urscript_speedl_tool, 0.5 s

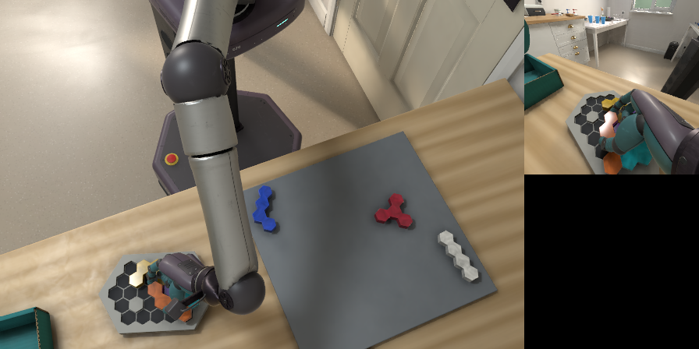R -198 1002 195, -46 83 -30, -54 0 84, 34, tips 14 12 124, 15 77 125, 6 45 63, -10 43 56, -22 42 51. Base. Camera 1049, 0 91 41, 100 0 0

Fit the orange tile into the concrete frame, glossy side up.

speedl(in_tool([-0.014, 0.002, 0.018, 0.00, 0.00, 0.00]), a=5)
rq_move(205)
set_thumb([0.000, 0.000, 0.000])
set_index([0.000, 0.000, 0.000])
set_middle([0.000, 0.000, 0.000])
set_ring([0.000, 0.000, 0.000])
set_little([0.000, 0.000, 0.000])
set_base([0.000, 0.000, 0.000])
